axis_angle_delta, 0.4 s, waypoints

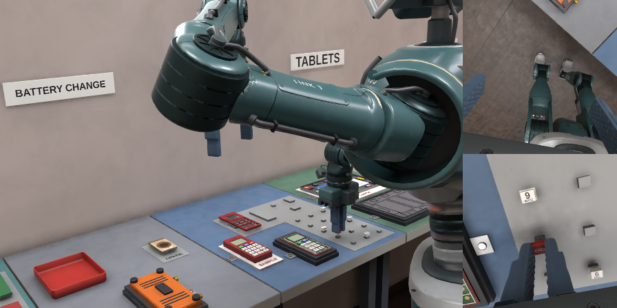R 277 -308 854, 0 0 -100, -44 -90 0, 13. L 328 202 1211, -1 0 -100, 0 -100 0, 110. Base. Camera -46 920 1401, 45 -86 -26, -89 -45 -4

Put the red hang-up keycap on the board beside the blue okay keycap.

right position: 3.1 5.3 1.8; rotation: 0.61 -0.79 0.00 6.4; gripper: 1.0
left position: 0.0 0.0 0.0; rotation: 0.67 -0.72 0.15 0.4
base: 0.0 0.0 0.0
